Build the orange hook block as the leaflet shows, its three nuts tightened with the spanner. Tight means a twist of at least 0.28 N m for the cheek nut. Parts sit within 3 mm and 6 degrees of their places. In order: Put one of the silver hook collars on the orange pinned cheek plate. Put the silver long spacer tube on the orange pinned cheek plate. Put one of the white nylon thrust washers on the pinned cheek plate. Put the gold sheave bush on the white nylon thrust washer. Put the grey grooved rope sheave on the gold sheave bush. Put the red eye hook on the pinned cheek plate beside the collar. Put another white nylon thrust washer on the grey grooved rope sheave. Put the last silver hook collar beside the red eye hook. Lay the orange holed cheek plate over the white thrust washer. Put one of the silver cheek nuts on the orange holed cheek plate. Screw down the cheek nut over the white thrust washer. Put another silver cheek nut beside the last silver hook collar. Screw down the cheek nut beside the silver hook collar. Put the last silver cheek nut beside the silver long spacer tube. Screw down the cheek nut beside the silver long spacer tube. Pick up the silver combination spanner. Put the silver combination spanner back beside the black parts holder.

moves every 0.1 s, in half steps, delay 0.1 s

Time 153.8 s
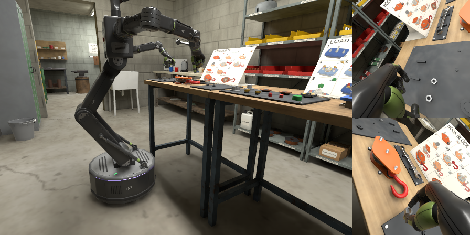C515 R531506571500600500540500591005t515533624i515562625m507545563r490541556l478541551e471449493 L482503725500600500402500519034t515487609i515419611m506457574r490460566l479461560e385466735

R467496606502506500500e551498543
R465496606502506500500e554494551
R465496604502506500500
R465498604500506500500
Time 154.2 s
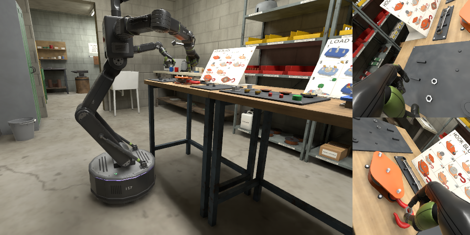C515 R525506594500600500544500590005t515533624i515562625m507545563r490543556l478542550e482449501 L482503725500600500402500519034t515487609i515419611m506457574r490460566l479461560e385466735

R465500604500506500500
R467498602502506500500
R469502593
R475508578e537502573
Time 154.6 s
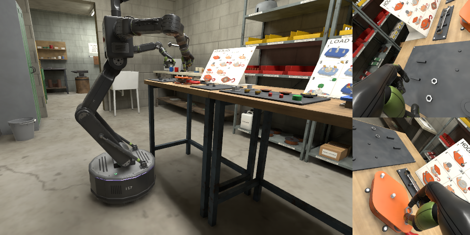C515 R518506616500600500548500588005t515533624i515562625m507545563r490543556l478542550e493450517 L482503725500600499402500519034t515487609i515419611m506457574r490460566l479461560e385466735

R481518551500502500500e524506553 Le502492502
R490524526
R495516509
hold
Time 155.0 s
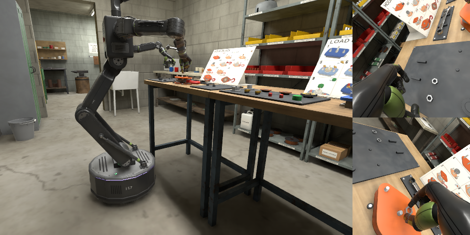C515 R515510626500600499549500587005t515533624i515562625m507545563r490543556l478542550e499452528 L482503725500600499402501519034t515487609i515419611m506457574r490460566l479461560e385464735

hold
hold
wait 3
R499498496
hold
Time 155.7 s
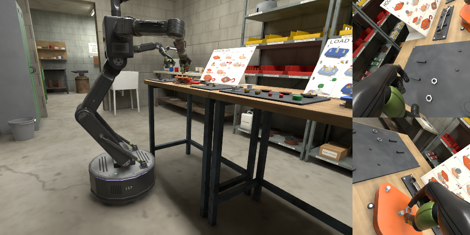C515 R515511626500600500549500587005t515533624i515562625m507545563r490543556l478542550e499453529 L482503725500600499402500519034t515487609i515419611m506457574r490460566l479461560e384465735

hold
hold
R496500499
R492502499
R490504498
